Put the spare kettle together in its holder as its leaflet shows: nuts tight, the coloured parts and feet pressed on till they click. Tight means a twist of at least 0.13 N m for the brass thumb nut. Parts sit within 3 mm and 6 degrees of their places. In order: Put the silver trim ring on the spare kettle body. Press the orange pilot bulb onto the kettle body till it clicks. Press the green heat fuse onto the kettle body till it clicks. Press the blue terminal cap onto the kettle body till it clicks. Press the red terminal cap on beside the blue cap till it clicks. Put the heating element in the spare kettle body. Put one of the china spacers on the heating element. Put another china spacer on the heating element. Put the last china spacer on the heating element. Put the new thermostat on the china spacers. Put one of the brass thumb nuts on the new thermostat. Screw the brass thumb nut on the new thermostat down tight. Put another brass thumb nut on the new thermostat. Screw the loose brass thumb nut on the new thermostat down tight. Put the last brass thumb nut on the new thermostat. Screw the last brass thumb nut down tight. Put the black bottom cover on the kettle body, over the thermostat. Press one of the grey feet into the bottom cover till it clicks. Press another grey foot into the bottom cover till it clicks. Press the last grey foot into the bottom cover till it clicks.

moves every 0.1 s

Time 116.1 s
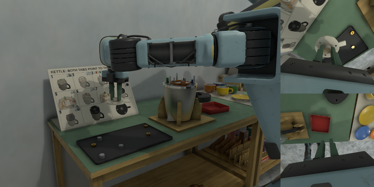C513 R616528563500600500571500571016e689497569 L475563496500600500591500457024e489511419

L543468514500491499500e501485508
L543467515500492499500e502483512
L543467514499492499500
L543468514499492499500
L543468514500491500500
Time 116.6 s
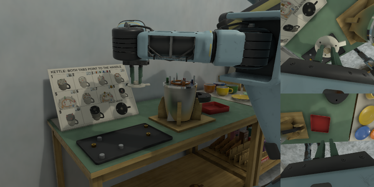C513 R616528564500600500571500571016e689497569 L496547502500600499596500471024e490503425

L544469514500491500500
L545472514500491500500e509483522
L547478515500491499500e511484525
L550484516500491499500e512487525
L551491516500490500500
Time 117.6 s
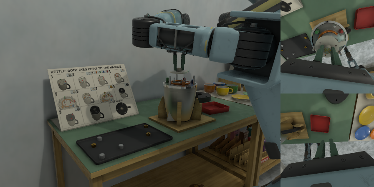C513 R616528564500600500571500571016e689497569 L548535516500600499600500505024e504494452

L508516503500498500500
L501511500
hold
L500500500
hold
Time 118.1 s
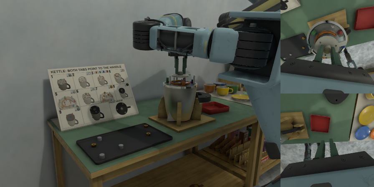C513 R616528563500600500571500571016e689497569 L549539516500600499600500507024e505496453

hold
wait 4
L500501500
L499503500500501500500
L499505500
L500506500e500500500
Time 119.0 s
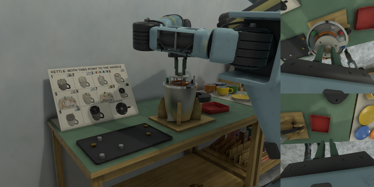C513 R616528564500600500571500571016e689497569 L548540516500600499600500506024e505497453

L500506500
L500505500
L500506500
L500505500
L500505500
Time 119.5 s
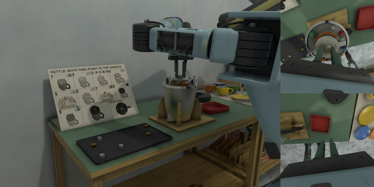C513 R616528564500600500571500571016e689497569 L548543516500600499600500506024e504498453

L500505500
L500506500
L500506500
L500500500
hold
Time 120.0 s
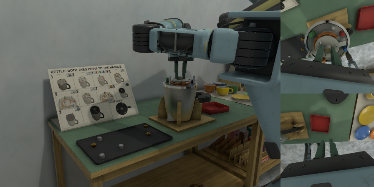C513 R616528563500600500571500571016e689497569 L548544516500600499600500506024e504499453

hold
hold
hold
hold
L500500500500500500515
L500500500500500500507
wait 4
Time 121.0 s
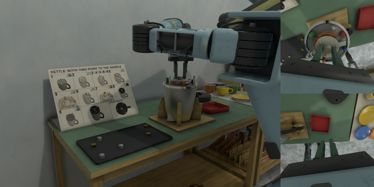C513 R616528564500600500571500571016e689497569 L548545516500600499600500506031e504499453

hold
hold
L500490500
L498480500501501500500
L491475496501506500500
L484478491500512499500
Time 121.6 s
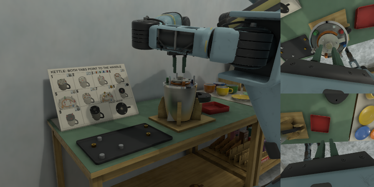C513 R616528564500600500571500571016e689497569 L546536515500600500600500500031e504496452

L478487488500516499500
L475496487501518500503
L474501486500518500500
L474501486500518500500
L475502486500518500500e489502479
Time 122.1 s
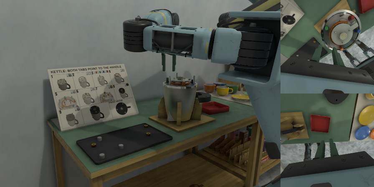C513 R616528564500600500571500571016e689497569 L532535508501600500594499467034e497497442

L475505486500519500500
L474512486500519500500
L475521486500518500500
L477533487500516500500
L480543489500514501500
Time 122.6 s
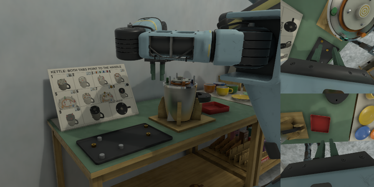C513 R616528563500600500571500571016e689497569 L519546501501600500578499438034e492503430

L482548490500513501500e494522481
L484548490500512500500e496520483
L484549490500512500500e497521484
L484549490500511500500
L486546491500510500500
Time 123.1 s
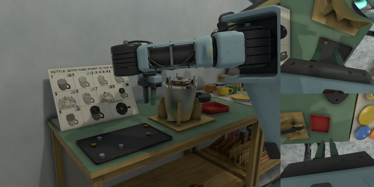C513 R616528564500600500571500571016e689497569 L510572496501600500563499422034e490515422

L488541493501509501500
L493533496
L497523498500502500500
L499511499
L500503500
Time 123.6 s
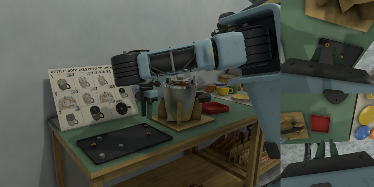C513 R616528564500600500571500571016e689497569 L507585495501600500557500418034e490522419

hold
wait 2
L500509499
L499517498
L499520498
L499518499e501505501
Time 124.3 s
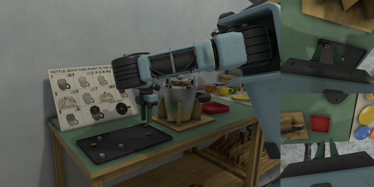C513 R616528563500600500571500571016e689497569 L507591495501600500557500418034e491525419

L500518499
L500514500
L500509499
hold
L500500500
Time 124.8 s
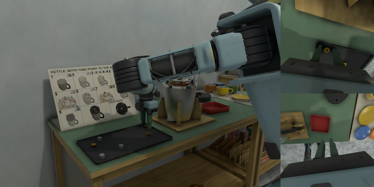C513 R616528564500600500571500571016e689497569 L507597494501600500557500418034e491527419

L500500500500500500476
hold
hold
hold
hold
hold
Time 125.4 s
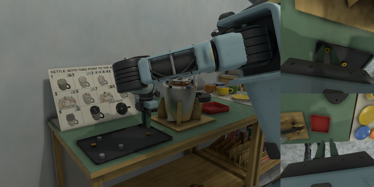C513 R616528563500600500571500571016e689497569 L507597494501600500557500418017e491527419

L500490501
L501478501
L503466503500499500500
L507458504500497500500
L511452507500495500500e498478508
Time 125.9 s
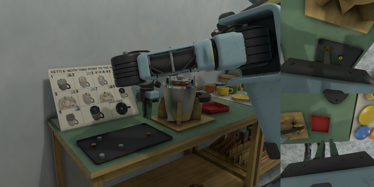C513 R616528563500600500571500571016e689497569 L509583495500600501559500419017e490522419

L514452509500495500500e499477511
L515452510500495500500e500478513
L515453509499494499500e501478514
L515452509499494499500
L515452510500494500500
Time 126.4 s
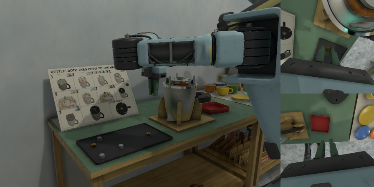C513 R616528563500600500571500571016e689497569 L516557499500600500567500426017e490509426

L515453510500494500500
L517454511500493500500
L523462514500491500500
L530474517500489500500e512482526
L537487522500486500500e516485531
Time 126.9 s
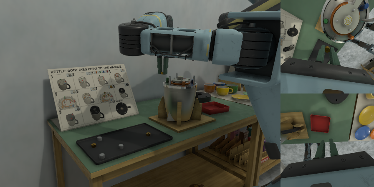C513 R616528563500600500571500571016e689497569 L526537505500600500576500435017e495499437

L542496525500484500500
L545499525500483499500
L543501524500483499500
L536504521500486500500
L527509516500489500500
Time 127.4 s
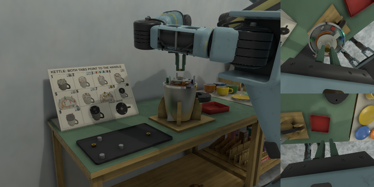C513 R616528564500600500571500571016e689497569 L550536518500600500593500463017e507496455

L516514509500493500500
L506516503e502504503
L501510500
hold
hold
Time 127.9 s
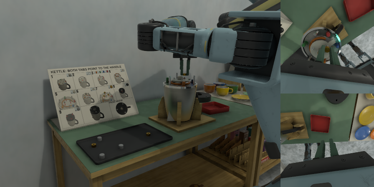C513 R616528563500600500571500571016e689497569 L555541520500600500595500468017e509498458

hold
hold
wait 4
L500502500
L500504500
L500505500
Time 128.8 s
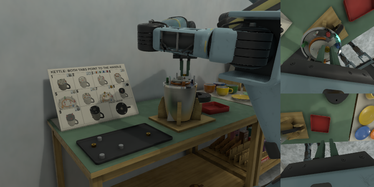C513 R616528564500600500571500571016e689497569 L555542520500600500595500468017e509498458

L500505500
L500505499
L500505499
L500506500
L500507500
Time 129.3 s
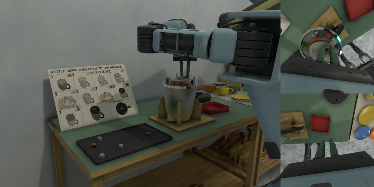C513 R616528564500600500571500571016e689497569 L555545520500600500595500468017e508500458

L500506500
L500507499
L500500500
hold
hold
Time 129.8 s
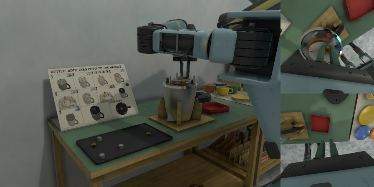C513 R616528564500600500571500571016e689497569 L555545520500600500595500468017e508500458

hold
hold
hold
L500500499500523500504
L500500499501546500500
L500500500501555499500e499502499
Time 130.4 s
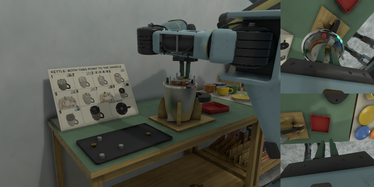C513 R616528564500600500571500571016e689497569 L555545520500600500573500431016e508501458

L500500500500556499500
L500500500500556500500
L500500500501551500500
L500500500501536500500
L500500500500516500514
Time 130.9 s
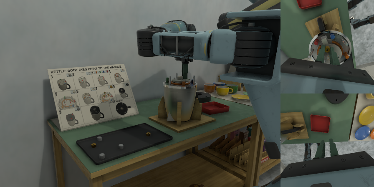C513 R616528564500600500571500571016e689497569 L555545520500600500500500400016e508503459

L500500500500485500505e500497500
L500500500500458500500
L500499500500446500500e499494498
L500500500499445500500
L500500500499445500500
